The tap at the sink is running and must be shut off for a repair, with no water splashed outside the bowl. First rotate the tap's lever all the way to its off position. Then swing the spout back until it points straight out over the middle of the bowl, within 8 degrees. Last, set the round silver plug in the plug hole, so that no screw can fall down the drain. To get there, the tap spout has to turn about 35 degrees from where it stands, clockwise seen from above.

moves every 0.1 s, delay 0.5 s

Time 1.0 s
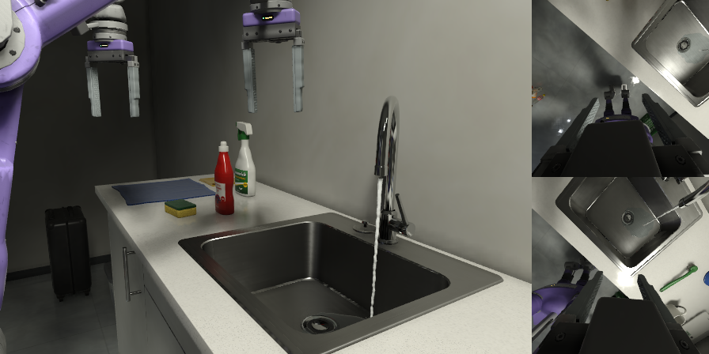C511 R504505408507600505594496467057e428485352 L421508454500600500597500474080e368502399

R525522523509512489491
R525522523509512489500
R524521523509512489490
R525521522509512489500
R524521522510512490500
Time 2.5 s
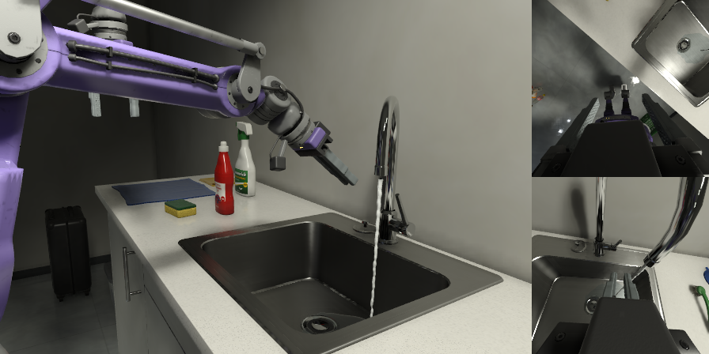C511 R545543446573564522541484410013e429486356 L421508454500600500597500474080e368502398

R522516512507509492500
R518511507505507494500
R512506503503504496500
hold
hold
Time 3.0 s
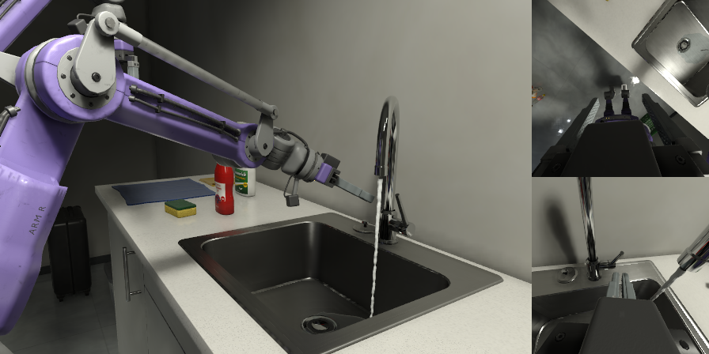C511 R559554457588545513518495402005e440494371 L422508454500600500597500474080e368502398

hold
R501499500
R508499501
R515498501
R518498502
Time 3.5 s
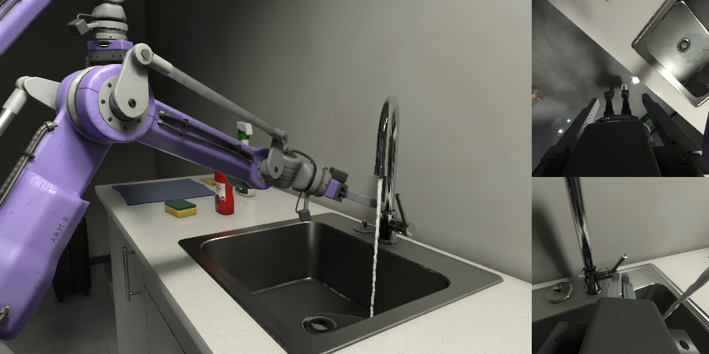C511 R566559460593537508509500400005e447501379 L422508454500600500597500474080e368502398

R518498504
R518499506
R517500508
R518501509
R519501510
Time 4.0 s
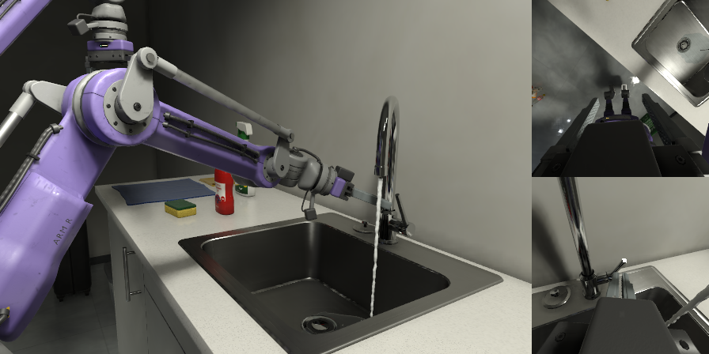C511 R571558460592537508509500400005e448502380 L422508454500600500597500474080e368502398

R517502509
R514502507
R512502506
R511502505
hold
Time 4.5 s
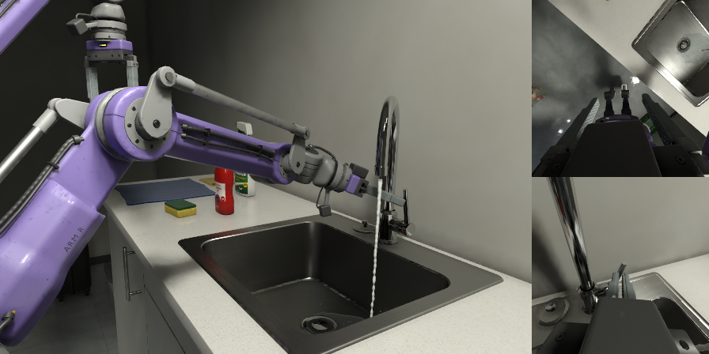C511 R579557464593537508509500400005e454508383 L421508454500600500597500474080e368502398

hold
hold
hold
R500502501500497500500
R489501498500495500509
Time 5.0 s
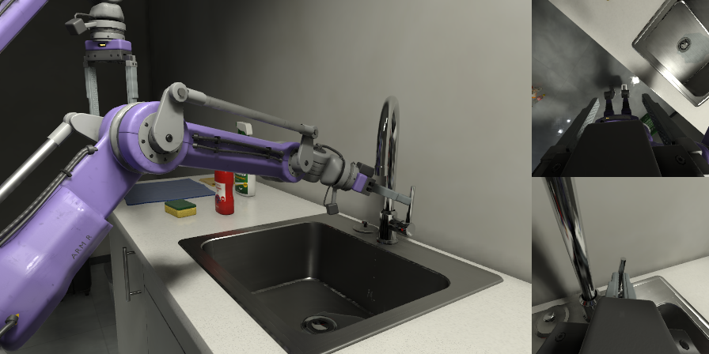C511 R583557466592537507508500400006e457513386 L421508454500600500597500474080e368502398

R472499490500493500500
R460495481499492500534
R462492472499491501500
R470492468500490503523
R481492469500490503500
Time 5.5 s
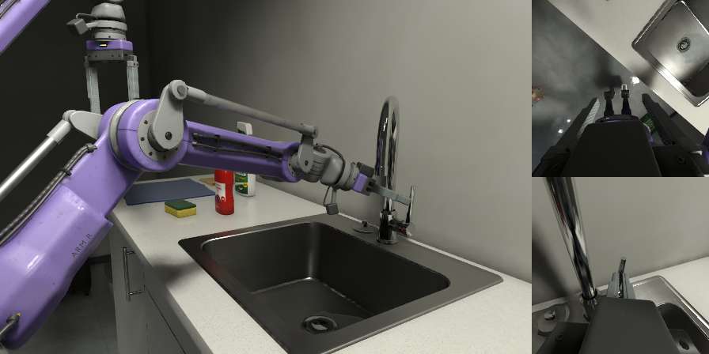C511 R582557466592538509510500400005e457512386 L422508454500600500597500474080e368502399

R489489472499491502500
R495482472499491503500
R498475473499489503497
R500467481499489503500
R502462491499490503500
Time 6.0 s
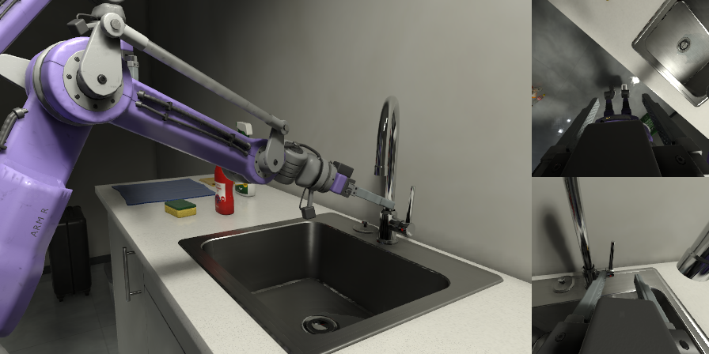C511 R564554453588540524526500404052e443495371 L422508454500600500597500474080e368502399

R501468498499492502491
R500478501499495501500
R500489501
R501497501500499500500
hold
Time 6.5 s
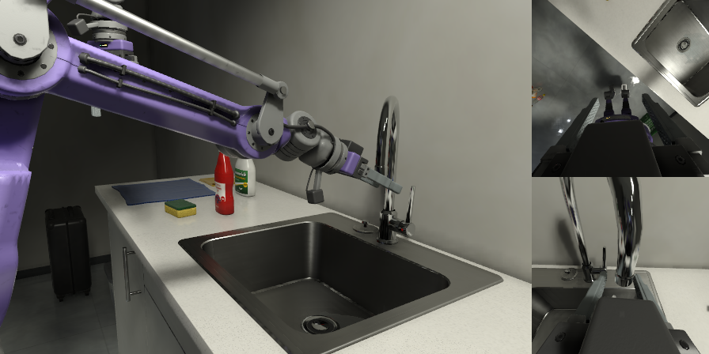C511 R562541440580545540544500410049e432487356 L421508454500600500597500474080e368502398

R500500500
R500500500500500500479
hold
hold
hold
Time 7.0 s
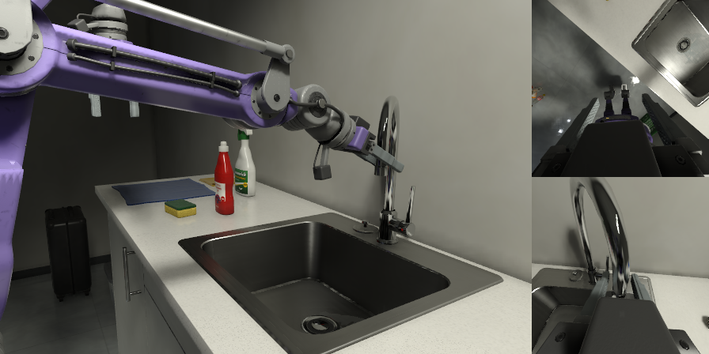C511 R563532441576547544550500414040e430486354 L422508454500600500597500474080e368502398

hold
hold
hold
hold
R498500500
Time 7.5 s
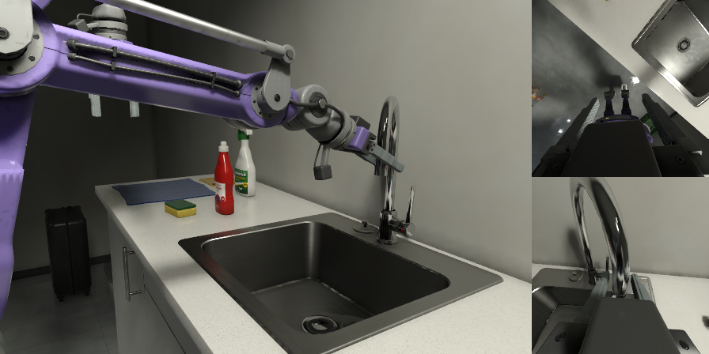C511 R563532441576547544550500414040e431486354 L422508454500600500597500474080e368502398

R492500504
R484500508500500500495
R478500514
R474500518
R474500521
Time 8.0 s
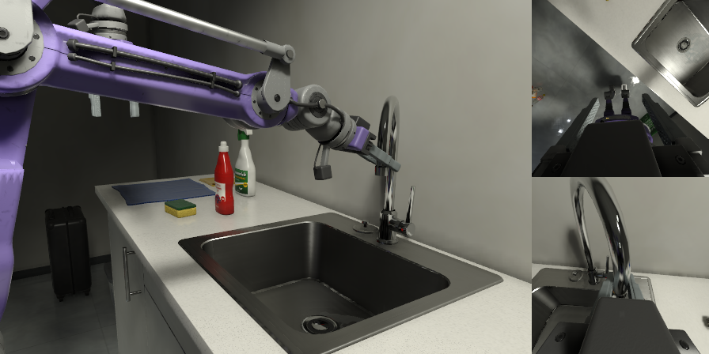C511 R563532441576547544550500414023e431486354 L422508454500600500597500474080e368502398

R476501523
R478501524
R480501525
R485500521
R490500516
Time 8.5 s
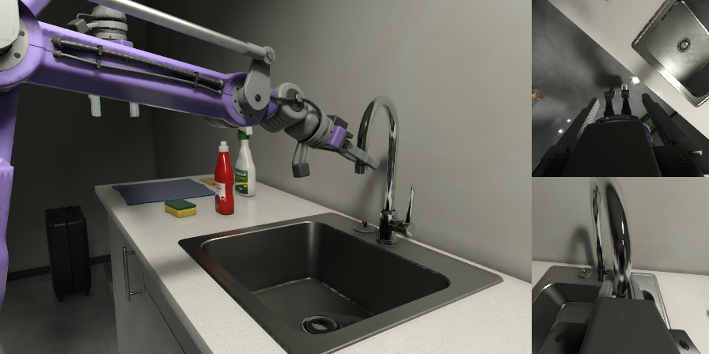C511 R552532447577547544550500413023e427485353 L421508454500600500597500474080e368502398

R495500509
hold
hold
hold
R500500501500499500527
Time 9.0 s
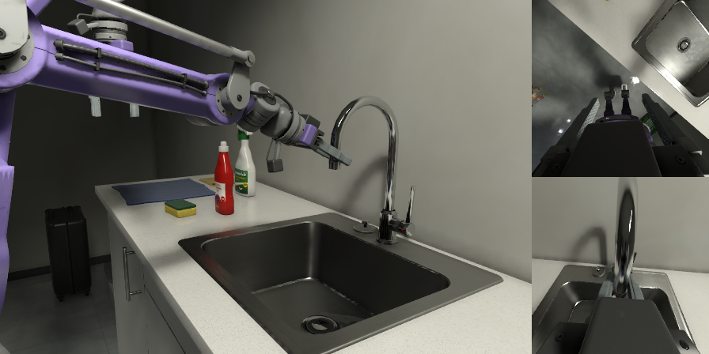C511 R542532458577547544550500413023e426485354 L422508454500600500597500474080e368502398

hold
hold
hold
hold
hold
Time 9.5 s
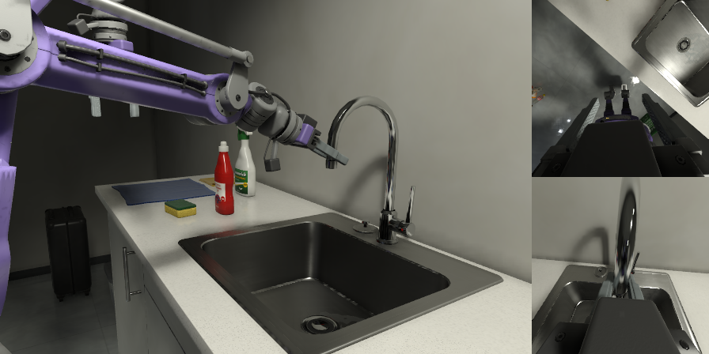C511 R541532460576547544550500413023e427485354 L421508454500600500597500474080e368502398

R500506499
R500515500500501500500
R500526502
R500538504501502501500
R501545507500503502500
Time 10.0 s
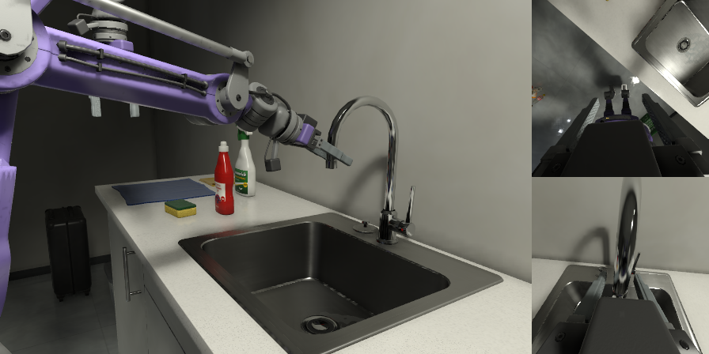C511 R541532460576547545551500414050e427485354 L422508454500600500597500474080e368502398

R502547512499503502500
R505545519499503503500
R508542525499504504500
R512535532498505504495
R516527537498504504500
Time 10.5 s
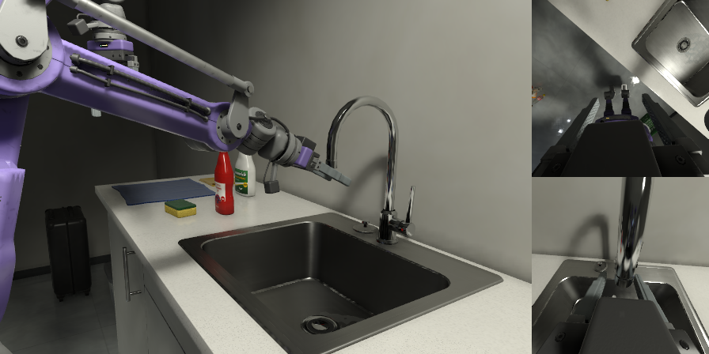C511 R541546461577547543548501412050e429486357 L421508454500600500597500474080e368502398

R520520540498504504491
R522514541498504505500
R524509540498503505500
R526506537498502504500
R523505529498502503500
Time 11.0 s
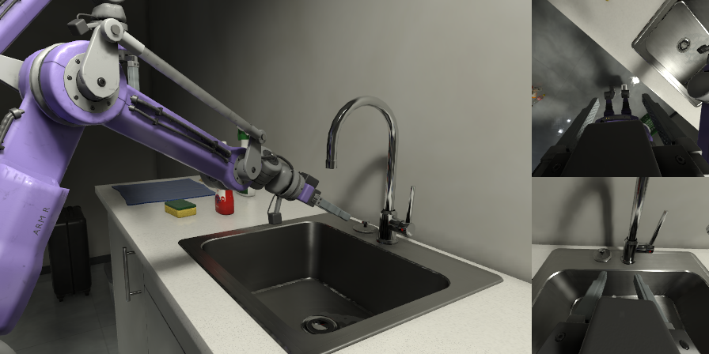C511 R546568475577552536542501409050e440495373 L422508454500600500597500474080e368502398

R517505518
R510504508499501501500
R504502502
hold
hold
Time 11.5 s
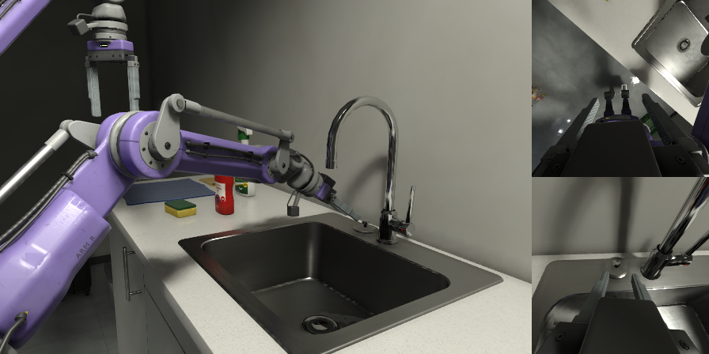C511 R559575496574560529536501407041e453516392 L422508454500600500597500474080e368502398

R505504502501500499497
R510508504501500500495
R513511504500500500500
R512511504
R510509504
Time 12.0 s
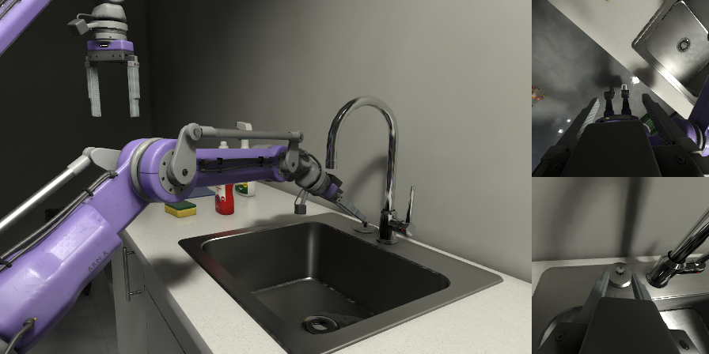C511 R563576499574562527534500406041e458526398 L421508454500600500597500474080e368502398

R508506503
R505504501
R502502500500500500497
hold
R500499500500500500484
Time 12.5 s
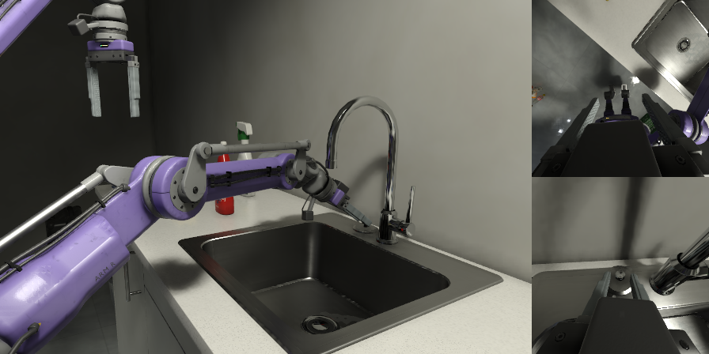C511 R568581501574561527534500406036e461533400 L422508454500600500597500474080e368502398

hold
hold
hold
R500500500500500500496
hold
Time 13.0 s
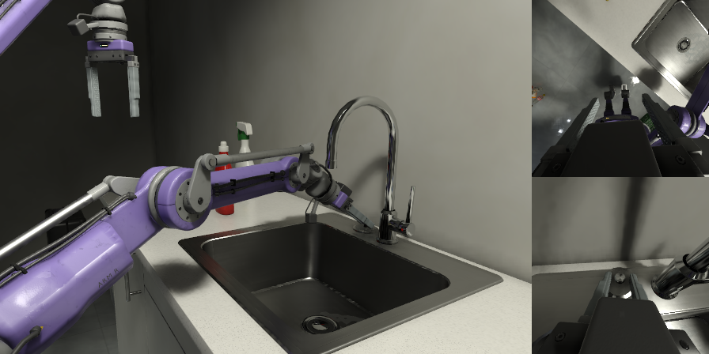C511 R570583502574561527534500406026e463538401 L421508454500600500597500474080e368502398

hold
R494494494500500501500
R487488487499500502500
R477486477499500503500
R469487468499500504500
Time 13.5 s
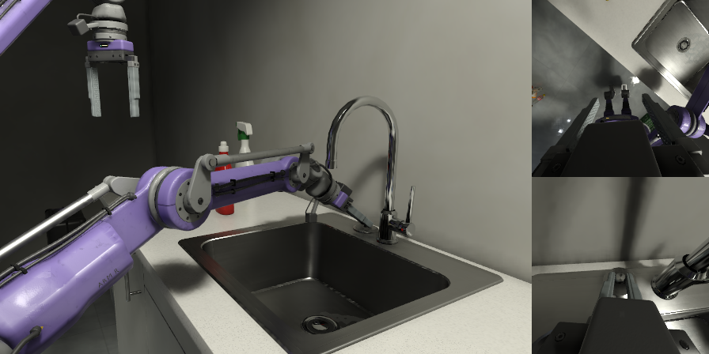C511 R570582502574562527534500406020e463538401 L421508454500600500597500474080e368502398

R465492462498500505500
R466499461497500506500
R470511464497500507500
R475524467497500508500
R480536470497500508500
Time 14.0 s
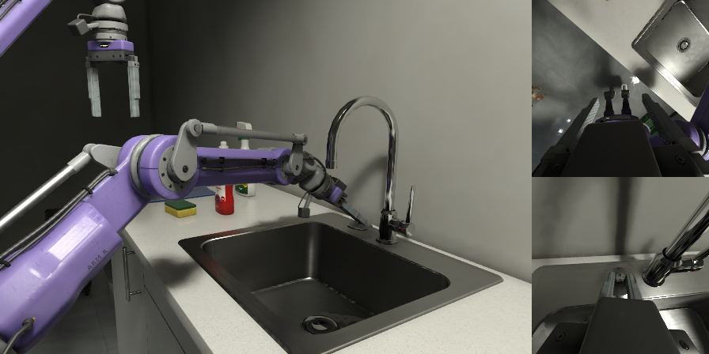C511 R563578494572564527534501406020e458525396 L422508454500600500597500474080e368502399

R483542472497500507500
R484544473497500506500
R485544473498500505500
R485542474498501505500
R486538476498501505500
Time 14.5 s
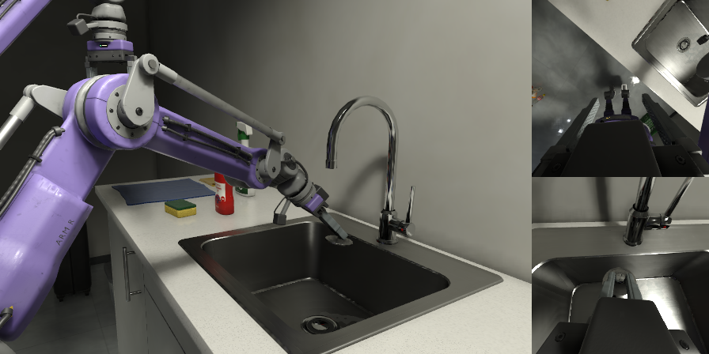C511 R546584475564573524535501406020e447504382 L421508454500600500597500474080e368502399

R490530483498500504500
R494521490
R498510496
hold
R500500500
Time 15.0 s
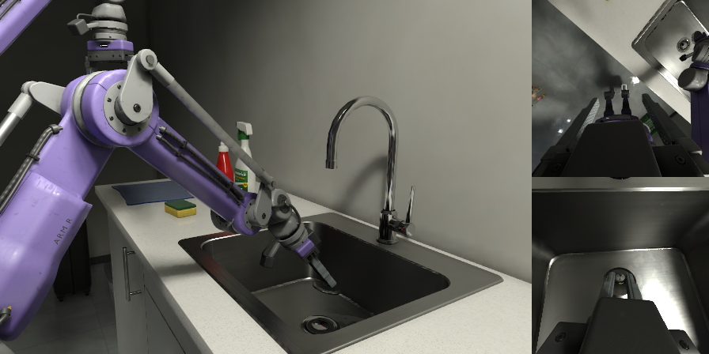C511 R537607460556580521534501406020e447503381 L421508454500600500597500474080e368502398

hold
R500501500
R500507500
R500514500
R500518500
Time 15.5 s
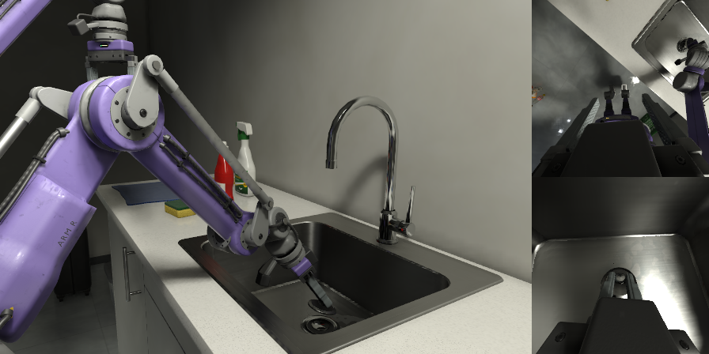C511 R535615456554582520535500406020e449504382 L422508454500600500597500474080e368502398

R499519500500500501500
R497516499
R496511498
R496508498
R497508499
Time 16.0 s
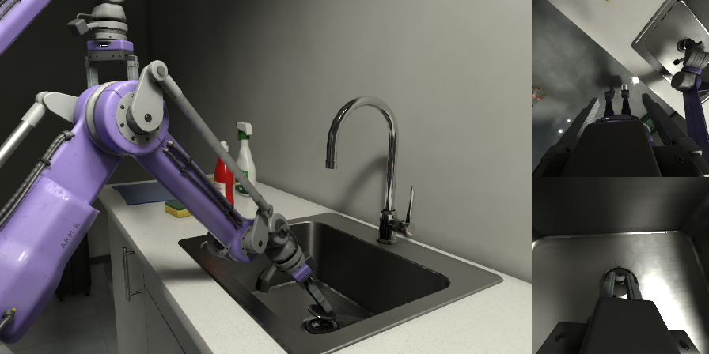C511 R535619456554581520535500406020e450506383 L421508454500600500597500474080e368502398

hold
hold
R499503500
hold
R500500500500500500500
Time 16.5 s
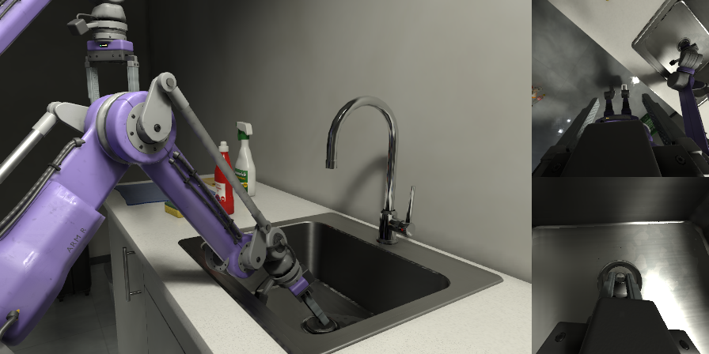C511 R533626455554582521535501406020e452509386 L421508454500600500597500474080e368502398

hold
hold
hold
R501500500500500500516
hold
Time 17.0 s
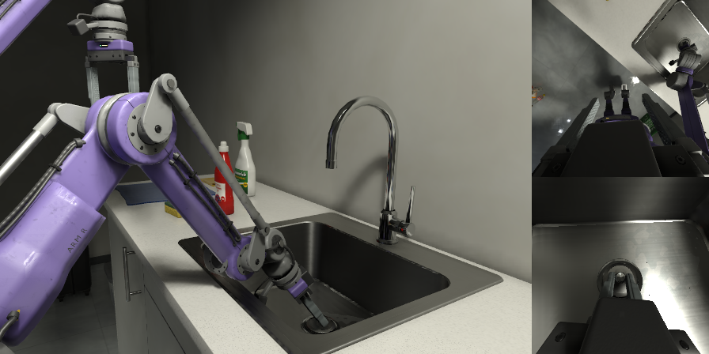C511 R533627455554582521535500406020e452510387 L421508454500600500597500474080e368502398

hold
R500500500
R500499500500500500504
R499493500
R498486500500500500509
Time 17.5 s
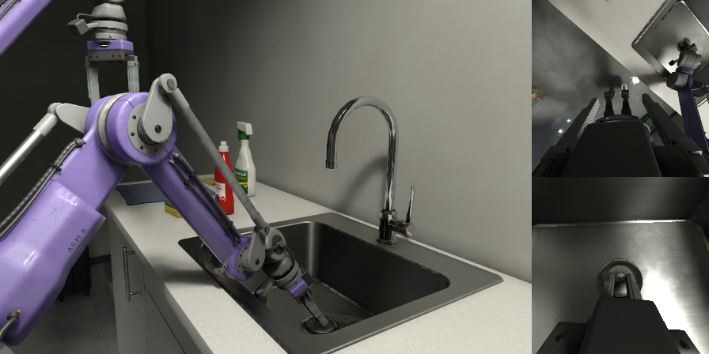C511 R533627455554582521535500406020e452509386 L421508454500600500597500474080e368502398

R496474499
R495463497500500500512
R492457495
R489455493500500500513
R486455492
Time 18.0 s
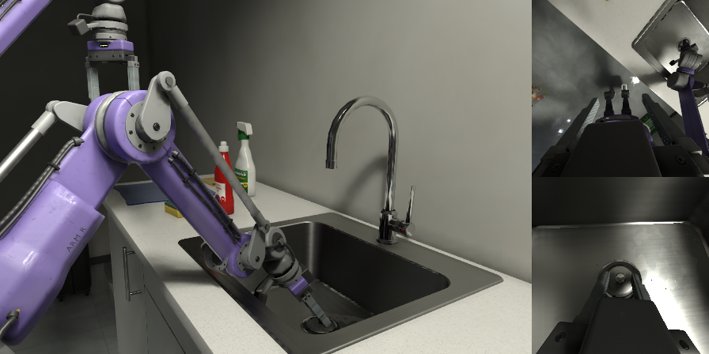C511 R533624455554582521535500406046e452509386 L422508454500600500597500474080e368502398

R484456491500500500507
R482457490
R482457489
R483460489
R484463490
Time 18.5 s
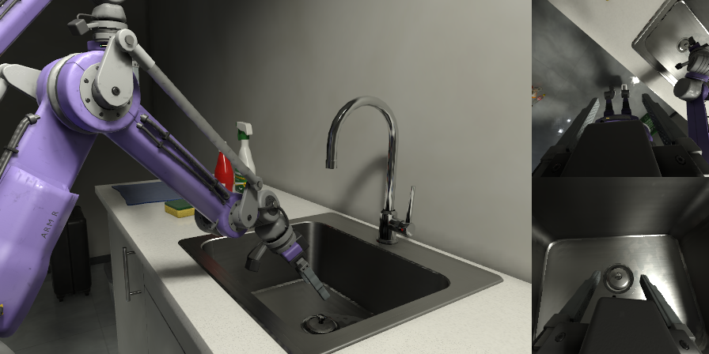C511 R529603453554582520535500406073e443498376 L421508454500600500597500474080e368502398

R487471493
R492481495
R496491498
hold
R500500500
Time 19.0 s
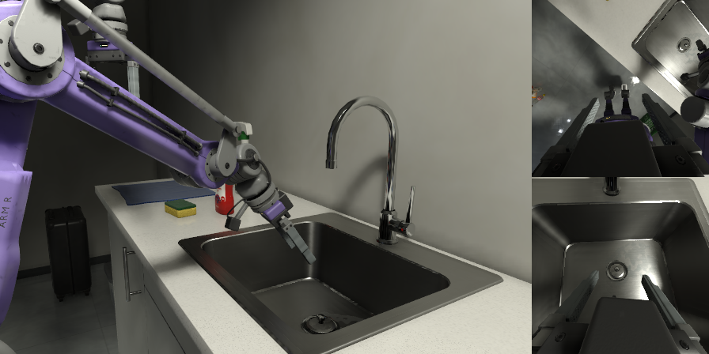C511 R519579447554582520535500406080e430487360 L421508454500600500597500474080e368502399

hold
hold
hold
hold
hold
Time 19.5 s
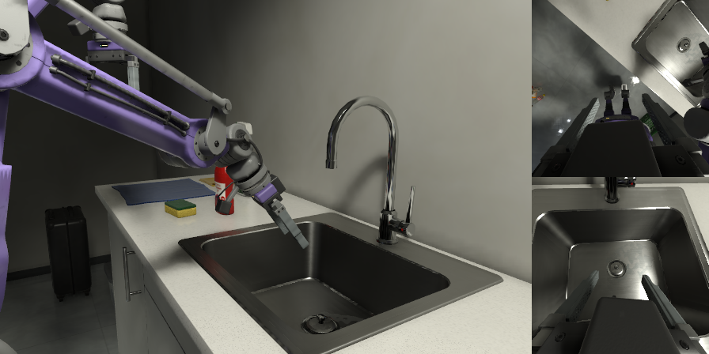C511 R516572445554582520535500406080e425485354 L422508454500600500597500474080e368502398

hold
hold
hold
hold
hold
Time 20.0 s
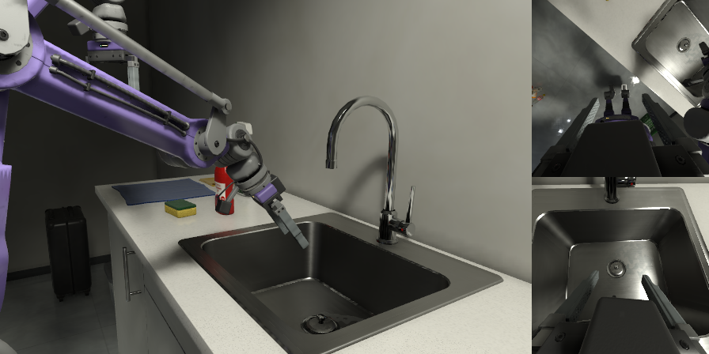C511 R516572445554582520535500406080e425485354 L422508454500600500597500474080e368502398

hold
hold
hold
hold
hold
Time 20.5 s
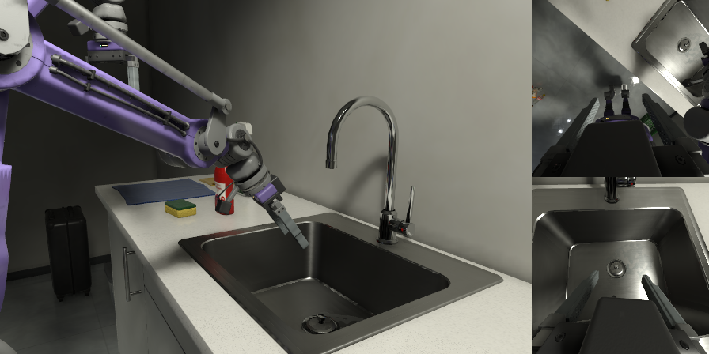C511 R516572445554582520535500406080e425485354 L422508454500600500597500474080e368502398

hold
hold
hold
hold
hold
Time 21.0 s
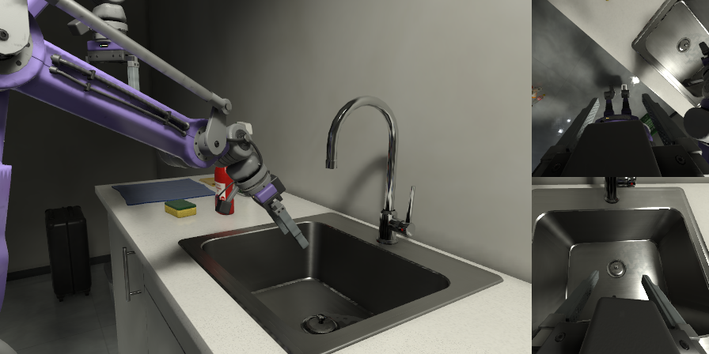C511 R516572445554582520535500406080e425485354 L422508454500600500597500474080e368502398

done
